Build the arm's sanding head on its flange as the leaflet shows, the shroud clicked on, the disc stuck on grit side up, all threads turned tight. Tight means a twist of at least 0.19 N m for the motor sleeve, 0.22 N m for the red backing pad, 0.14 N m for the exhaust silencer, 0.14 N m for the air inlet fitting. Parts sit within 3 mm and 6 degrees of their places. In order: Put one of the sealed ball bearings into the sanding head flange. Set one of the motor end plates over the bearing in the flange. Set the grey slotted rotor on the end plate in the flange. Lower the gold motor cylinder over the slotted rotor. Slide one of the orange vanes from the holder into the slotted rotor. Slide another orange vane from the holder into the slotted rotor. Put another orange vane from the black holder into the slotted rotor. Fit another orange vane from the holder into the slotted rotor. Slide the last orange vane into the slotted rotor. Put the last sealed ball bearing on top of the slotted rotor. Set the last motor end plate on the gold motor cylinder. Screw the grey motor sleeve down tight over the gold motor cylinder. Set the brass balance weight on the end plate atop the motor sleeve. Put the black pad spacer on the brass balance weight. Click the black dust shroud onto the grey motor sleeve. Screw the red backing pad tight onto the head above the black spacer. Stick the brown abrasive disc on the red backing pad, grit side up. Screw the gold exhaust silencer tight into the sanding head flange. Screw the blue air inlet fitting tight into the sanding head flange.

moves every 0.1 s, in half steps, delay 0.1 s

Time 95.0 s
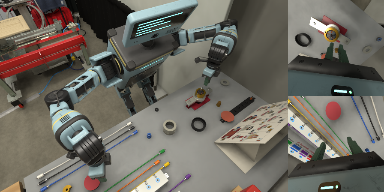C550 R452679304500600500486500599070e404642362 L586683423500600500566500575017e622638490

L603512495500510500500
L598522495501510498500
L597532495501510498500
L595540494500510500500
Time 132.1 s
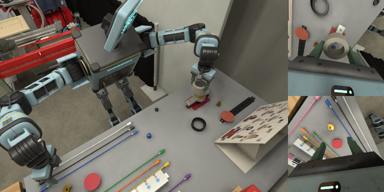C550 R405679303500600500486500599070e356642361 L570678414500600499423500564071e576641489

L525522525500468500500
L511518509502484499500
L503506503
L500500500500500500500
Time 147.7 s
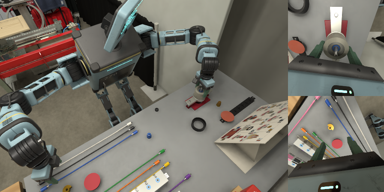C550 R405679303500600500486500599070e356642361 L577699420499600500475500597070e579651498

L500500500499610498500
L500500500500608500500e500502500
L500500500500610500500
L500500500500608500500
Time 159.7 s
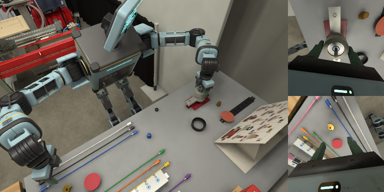C550 R405679303500600500486500599070e356642361 L577700420500600500531500405075e579654497

hold
L498498501500500500494
hold
L498498501500508500500
L500498500500546500500
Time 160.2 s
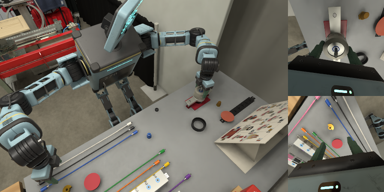C550 R405679303500600500486500599070e356642361 L577700421500600500531500405071e579653498

L498498501500584500500
L498498501500600500500e501498502
L498498501500604500500
L498498501500604500500
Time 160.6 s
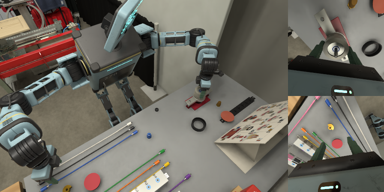C550 R405679303500600500486500599070e356642361 L577700420500600500478500402071e579654498

L498498501500606500500
L498498501500606500500e501500502
L498498501500598500500
L498498501500560500500
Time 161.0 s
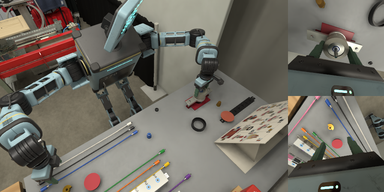C550 R405679303500600500486500599070e357643361 L577700420500600500415500448071e579655497

L500500500500524500500
L500500500500508500504
hold
hold
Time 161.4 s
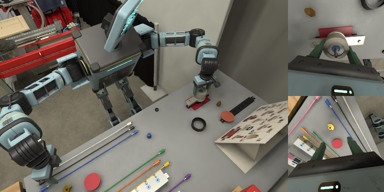C550 R405679303500600500486500599070e357643361 L577700421500600500404500473071e579655498

hold
L500500500500500500511
hold
hold
hold
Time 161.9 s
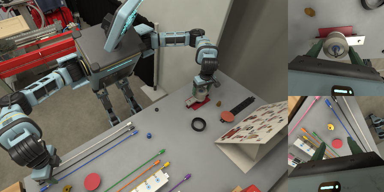C550 R405679303500600500486500599070e357643361 L577700420500600500404500472081e579655498

L500500500500488500500
L500500500500464500500
L500500500500448500500
L500500500500444500500e500494500
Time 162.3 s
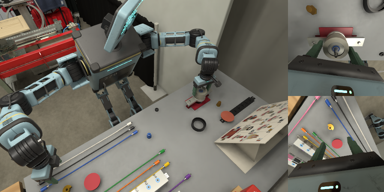C550 R405679303500600500486500599070e357643361 L577700420500600500408500461081e579655498

L500500500500458500500
L500498500500480500500
L500500500
hold
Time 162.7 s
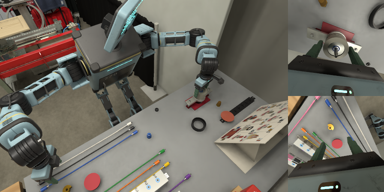C550 R405679303500600500486500599070e357643361 L577700420500600500424500435081e579655498

L500500500500500500494
hold
L500500500500500500494
hold
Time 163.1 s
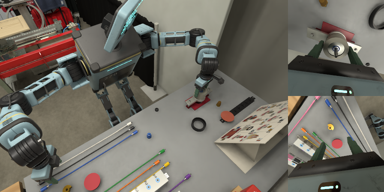C550 R405679303500600500486500599070e357643361 L577700420500600500424500435075e579655498

L500500500500500500494
hold
L500500500500500500494
hold
L500500500500514500500
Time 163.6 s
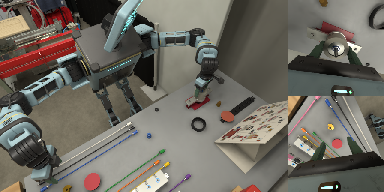C550 R405679303500600500486500599070e357643361 L577700420500600500424500435071e579655498

L500500500500536500500
L500500500500554500500
L500500500500562500500
L500500500500552500500
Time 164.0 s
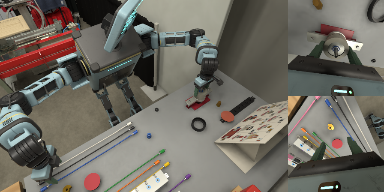C550 R405679303500600500486500599070e357643361 L577700420500600500415500447071e579655497

L500500500500526500500
hold
hold
L500500500500502500511
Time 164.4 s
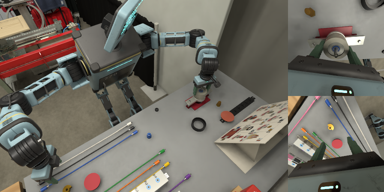C550 R405679303500600500486500599070e357643361 L577700420500600500404500472070e579656497

hold
hold
hold
L500500500500488500500e500492500
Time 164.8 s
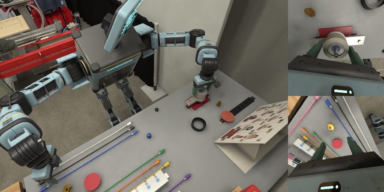C550 R405679303500600500486500599070e357643361 L577700420500600500404500473081e579656497

L500500500500464500500
L500500500500448500500
L500500500500444500500
L500500500500458500500
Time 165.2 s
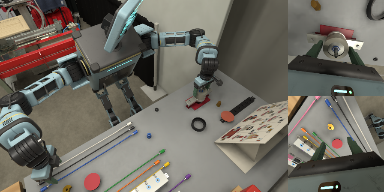C550 R405679303500600500486500599070e357643361 L577700420500600500415500447081e579655497

L500500500500480500500
hold
hold
L500500500500500500494
hold
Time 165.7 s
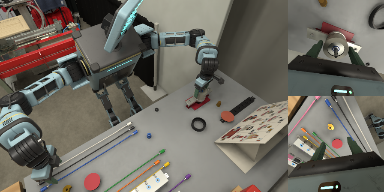C550 R405679303500600500486500599070e357643361 L577700420500600500424500435081e579655497

L500500500500500500494
hold
L498500501500502500494
hold
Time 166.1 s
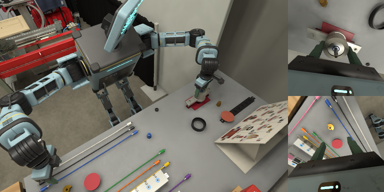C550 R405679303500600500486500599070e357643361 L577700420500600500424500435071e579655497

hold
L500500500500500500500
L500500500500514500500
L500500500500536500500e500496500
L500500500500552500500
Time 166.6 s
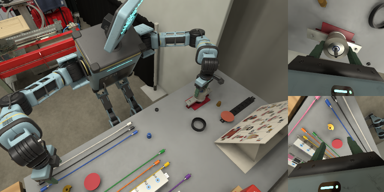C550 R405679303500600500486500599070e357643361 L577700420500600500421500438070e579655497

L500500500500562500500
L500500500500552500500
hold
L500500500500508500500
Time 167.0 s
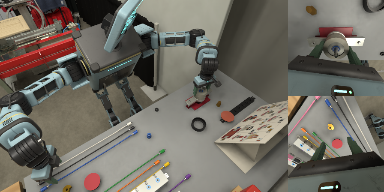C550 R405679303500600500486500599070e357643361 L577700420500600500405500470071e579655497

hold
hold
L500500500500502500511
hold
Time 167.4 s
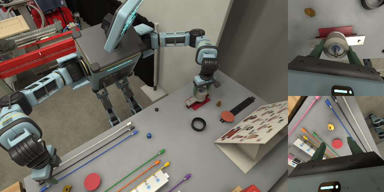C550 R405679303500600500486500599070e357643361 L577700420500600500404500473072e579655497

hold
hold
L500500500500478500500
L500500500500442500500e500494500
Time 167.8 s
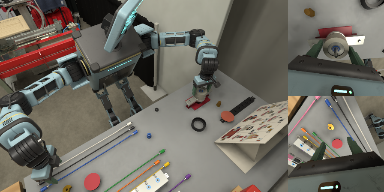C550 R405679303500600500486500599070e357643361 L577700420500600500404500471081e579655497

L500500500500418500500
L500500500500410500500
L500502500500410500500e500496500
L500500500500408500500
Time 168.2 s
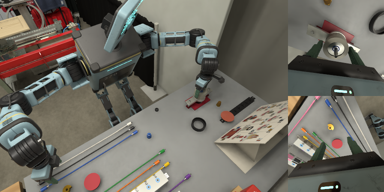C550 R405679303500600500486500599070e357643361 L577700420500600500439500421081e579655497

L500498500500430500500
L500500500500468500500
hold
L500500500500500500500
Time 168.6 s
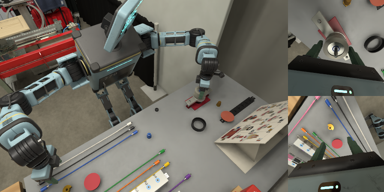C550 R405679303500600500486500599070e356642361 L577700420500600500475500403081e579654498

L500500500500500500494
hold
L500500500500500500494
hold
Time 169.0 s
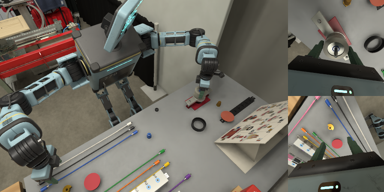C550 R405679303500600500486500599070e356642361 L577700420500600500475500403071e579654498

L500500500500500500494
hold
L500500500500520500500
L500500500500558500500
L498500501500586500500e500498500
